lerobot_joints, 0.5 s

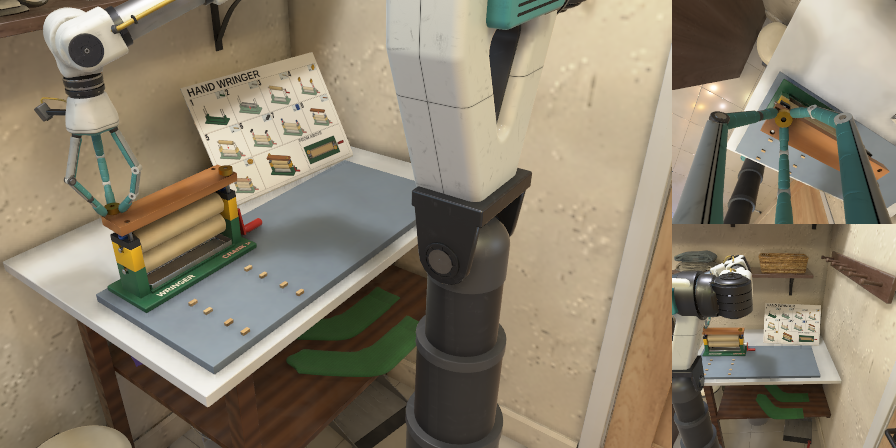R joints 93 -3 -111 69 101 -71 157, 622 126 201, 0 0 -100, 3 -100 0, 21, tips 0 -17 198, 14 8 198, -15 9 198. Torso joints 507. Base. Camera -306 624 706, 56 -67 -49, -77 -63 -3
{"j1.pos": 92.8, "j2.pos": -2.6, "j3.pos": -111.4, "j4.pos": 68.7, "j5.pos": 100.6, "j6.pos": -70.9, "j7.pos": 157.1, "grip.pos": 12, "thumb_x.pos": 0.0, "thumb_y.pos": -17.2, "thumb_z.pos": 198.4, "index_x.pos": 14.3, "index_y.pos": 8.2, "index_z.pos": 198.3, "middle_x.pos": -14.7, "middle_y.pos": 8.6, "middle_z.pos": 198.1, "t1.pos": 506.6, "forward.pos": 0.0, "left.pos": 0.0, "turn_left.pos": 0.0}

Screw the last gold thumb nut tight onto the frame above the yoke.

{"j1.pos": 92.9, "j2.pos": -2.6, "j3.pos": -111.4, "j4.pos": 68.8, "j5.pos": 100.7, "j6.pos": -71.0, "j7.pos": 157.2, "grip.pos": 20, "thumb_x.pos": 0.0, "thumb_y.pos": -25.0, "thumb_z.pos": 198.8, "index_x.pos": 21.7, "index_y.pos": 12.5, "index_z.pos": 198.8, "middle_x.pos": -21.1, "middle_y.pos": 11.9, "middle_z.pos": 198.5, "t1.pos": 506.7, "forward.pos": -0.1, "left.pos": 0.1, "turn_left.pos": 0.0}
